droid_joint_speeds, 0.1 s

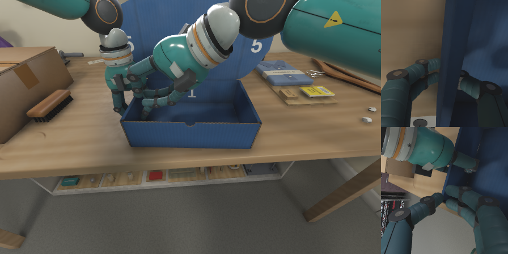R joints 54 31 -52 105 -126 51 -31, 458 92 885, 28 72 -63, 30 -69 -66, 2, tips 0 -10 144, 12 10 146, -12 9 146. L joints 88 41 -99 75 -82 58 -39, 525 141 779, 0 -7 -100, 3 -100 7, 4, tips 0 9 142, 12 -11 145, -12 -13 145. Torso joints 478. Base. Head 0 42. Camera 191 0 1038, 74 0 -67, 0 -100 0

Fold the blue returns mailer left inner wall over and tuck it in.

[0.01, -0.35, -0.06, -0.44, 0.01, -0.40, -0.24, 0.97, 0.000, 0.000, 0.000, 0.000, 0.000, 0.000, 0.000, 0.000, 0.000, -0.03, -0.13, 0.07, -0.37, 0.10, 0.09, -0.26, 1.00, 0.000, 0.000, 0.000, 0.000, 0.000, 0.000, 0.000, 0.000, 0.000, 0.000, 0.000, 0.000, 0.00, 0.00, 0.00]
